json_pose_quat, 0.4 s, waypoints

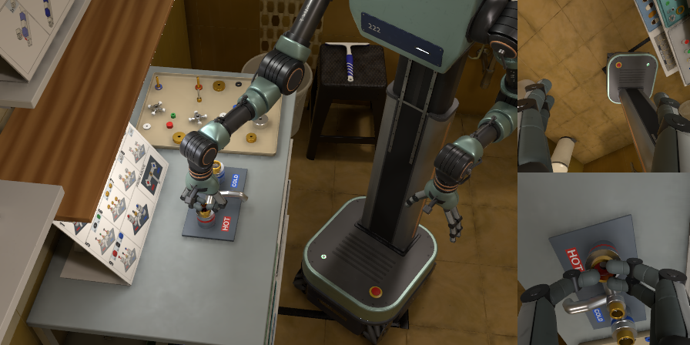R 607 -235 923, 1 -1 -100, 35 -94 1, 7, tips 0 -13 128, 12 11 130, -12 11 130. L 243 249 922, -1 -2 -100, -7 -100 2, 126, tips 0 75 145, 12 -74 147, -12 -74 147. Base. Camera 1268 532 2244, -49 -43 -76, -65 76 -1
{"right": {"position": [0.607, -0.235, 0.923], "rotation": [0.004, 0.984, 0.180, 0.002], "gripper": 0.007, "thumb": [0.000, -0.013, 0.128], "index": [0.012, 0.011, 0.130], "middle": [-0.012, 0.011, 0.130]}, "left": {"position": [0.243, 0.249, 0.922], "rotation": [0.009, 0.999, -0.033, -0.004], "gripper": 0.126, "thumb": [0.000, 0.075, 0.145], "index": [0.012, -0.074, 0.147], "middle": [-0.012, -0.074, 0.147]}, "base": [0.000, 0.000, 0.000]}

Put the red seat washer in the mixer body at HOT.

{"right": {"gripper": 0.029, "thumb": [0.000, -0.024, 0.130], "index": [0.012, 0.023, 0.131], "middle": [-0.012, 0.023, 0.131]}}
